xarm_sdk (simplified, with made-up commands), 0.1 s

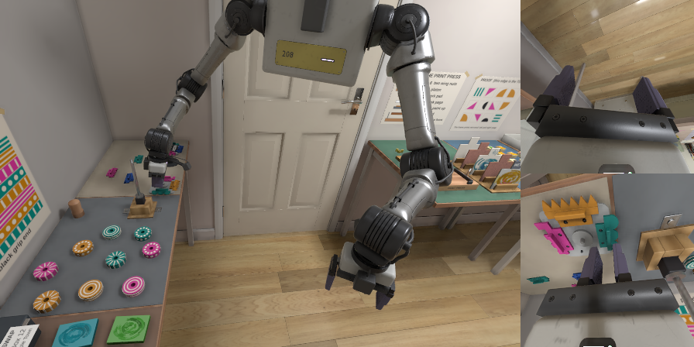R 321 -438 51, 8 -14 -99, 86 52 0, 20. L 541 268 151, 0 0 -100, 0 100 0, 94. Base. Camera 926 162 645, -79 -26 -56, -37 93 8
right.set_servo_cartesian([321.0, -438.5, 51.3, 180.0, 9.4, 121.1])
right.set_gripper_position(182)
left.set_servo_cartesian([540.8, 268.5, 150.6, -180.0, 0.0, 180.0])
left.set_gripper_position(850)
base.move(0.0, 0.0, 0.0)

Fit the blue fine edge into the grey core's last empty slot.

right.set_servo_cartesian([317.7, -471.3, 53.5, 179.9, 7.5, 139.3])
left.set_servo_cartesian([540.7, 268.2, 150.4, -180.0, 0.0, 180.0])
